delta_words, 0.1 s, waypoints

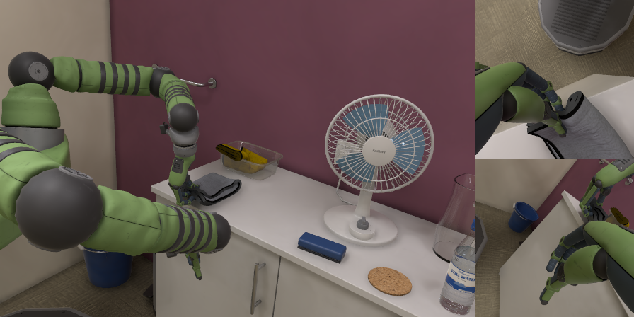R -57 667 893, 6 97 24, -35 -21 91, 30, tips 15 18 147, 23 64 144, 6 63 143. L -91 575 1143, 36 74 56, 39 -67 63, 15, tips 15 -31 147, 24 -55 144, 6 -67 142. Camera 1429, 3 38 93, 100 -7 0

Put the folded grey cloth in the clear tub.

R right 0 tipaway 0 close 1t500500500i500500500m500499500 L right 3 up 20 away 5 cw 1 tipright 1 close 15t502473496i495519492m500504500
